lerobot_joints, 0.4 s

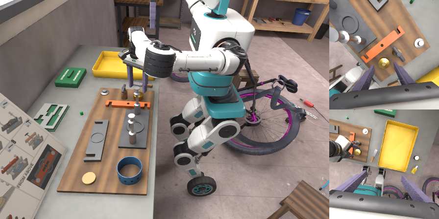R joints 140 38 -100 106 -46 100 -111, 336 -149 322, 0 0 -100, 0 -100 0, 128. L joints 102 28 -100 108 -81 83 -45, 404 83 82, 0 0 -100, 83 -56 0, 70. Torso joints 294. Base. Camera 364 910 656, -9 -75 -65, -100 6 7
{"right_j1.pos": 140.3, "right_j2.pos": 38.1, "right_j3.pos": -99.7, "right_j4.pos": 106.0, "right_j5.pos": -46.1, "right_j6.pos": 100.3, "right_j7.pos": -111.3, "right_grip.pos": 100, "left_j1.pos": 102.1, "left_j2.pos": 28.4, "left_j3.pos": -99.7, "left_j4.pos": 108.4, "left_j5.pos": -80.9, "left_j6.pos": 83.0, "left_j7.pos": -45.3, "left_grip.pos": 55, "t1.pos": 294.0, "forward.pos": 0.0, "left.pos": 0.0, "turn_left.pos": 0.0}

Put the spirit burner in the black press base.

{"right_j1.pos": 140.3, "right_j2.pos": 38.1, "right_j3.pos": -99.7, "right_j4.pos": 106.0, "right_j5.pos": -46.1, "right_j6.pos": 100.3, "right_j7.pos": -111.4, "right_grip.pos": 100, "left_j1.pos": 99.0, "left_j2.pos": 28.2, "left_j3.pos": -101.8, "left_j4.pos": 108.6, "left_j5.pos": -84.6, "left_j6.pos": 80.4, "left_j7.pos": -44.7, "left_grip.pos": 55, "t1.pos": 294.0, "forward.pos": -0.1, "left.pos": 0.0, "turn_left.pos": 0.0}
